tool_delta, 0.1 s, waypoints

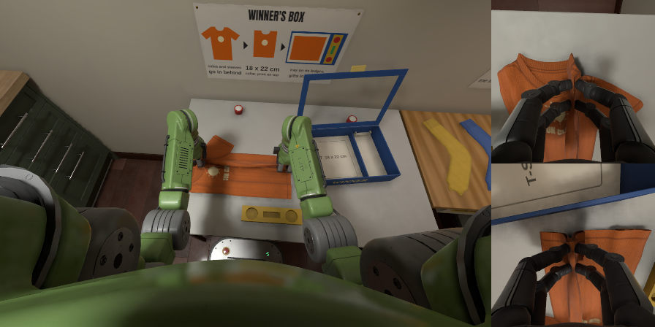R 153 744 355, 0 100 0, -7 0 -100, 0, tips 18 -9 143, 18 7 143, -18 8 143, -18 -8 143. L -192 744 380, 0 100 1, 8 -1 100, 0, tips 18 9 144, 18 -7 142, -18 -8 143, -18 8 143. Base. Camera 782, 0 90 44, 100 0 0

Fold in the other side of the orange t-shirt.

R500506489500500500500t500526484i500464474m500463475r500537475 L500493488500500500500t500474485i500534476m500537474r500463474 B500500500
